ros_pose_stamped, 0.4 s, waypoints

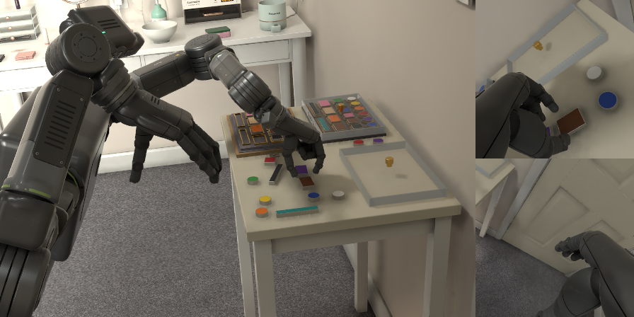R 368 -329 263, 0 0 -100, 100 0 0, 96, tips 15 -12 123, 21 106 124, 4 106 125, -13 107 122, -28 104 102. L 605 80 36, 2 0 -100, -99 -12 -2, 19, tips 15 -23 125, 15 -71 125, 6 -43 74, -10 -40 66, -21 -39 59. Base. Camera 478 -1168 684, -1 90 -44, 100 -2 -8
right_pose: {position: {x: 0.3682, y: -0.3291, z: 0.2629}, orientation: {x: -0.707, y: -0.707, z: 0.000, w: 0.001}}
right_gripper: {position: 0.0960}
right_thumb: {thumb_x: 0.0149, thumb_y: -0.0120, thumb_z: 0.1231}
right_index: {index_x: 0.0211, index_y: 0.1056, index_z: 0.1242}
right_middle: {middle_x: 0.0039, middle_y: 0.1063, middle_z: 0.1253}
right_ring: {ring_x: -0.0125, ring_y: 0.1067, ring_z: 0.1216}
right_little: {little_x: -0.0282, little_y: 0.1043, little_z: 0.1022}
left_pose: {position: {x: 0.6051, y: 0.0800, z: 0.0359}, orientation: {x: -0.748, y: 0.663, z: -0.006, w: 0.008}}
left_gripper: {position: 0.0190}
left_thumb: {thumb_x: 0.0148, thumb_y: -0.0231, thumb_z: 0.1246}
left_index: {index_x: 0.0154, index_y: -0.0711, index_z: 0.1253}
left_middle: {middle_x: 0.0064, middle_y: -0.0431, middle_z: 0.0742}
left_ring: {ring_x: -0.0101, ring_y: -0.0401, ring_z: 0.0662}
left_little: {little_x: -0.0212, little_y: -0.0393, little_z: 0.0594}
base: {forward: 0.0000, left: 0.0000, turn_left: 0.000}

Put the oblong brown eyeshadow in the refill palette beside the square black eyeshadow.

right_pose: {position: {x: 0.3682, y: -0.3293, z: 0.2629}, orientation: {x: -0.707, y: -0.707, z: 0.000, w: 0.001}}
left_pose: {position: {x: 0.6064, y: 0.0801, z: 0.0146}, orientation: {x: -0.748, y: 0.663, z: -0.006, w: 0.008}}
left_gripper: {position: 0.0200}
left_thumb: {thumb_x: 0.0146, thumb_y: -0.0225, thumb_z: 0.1238}
left_index: {index_x: 0.0154, index_y: -0.0709, index_z: 0.1252}
left_middle: {middle_x: 0.0064, middle_y: -0.0432, middle_z: 0.0745}
left_ring: {ring_x: -0.0104, ring_y: -0.0405, ring_z: 0.0656}
left_little: {little_x: -0.0210, little_y: -0.0394, little_z: 0.0593}
base: {forward: 0.0000, left: 0.0002, turn_left: 0.000}
